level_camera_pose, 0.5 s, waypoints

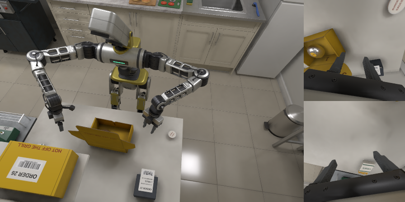R -538 983 491, -22 97 -13, 51 0 -86, 102. L 14 937 438, -23 94 -26, 76 0 -65, 50. Base. Camera 1118, 3 83 56, 100 -4 0
R365746373478597487551500414102 L503734359477594474576500435050 B500500500

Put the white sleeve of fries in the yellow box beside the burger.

R330750367474597497508500400094
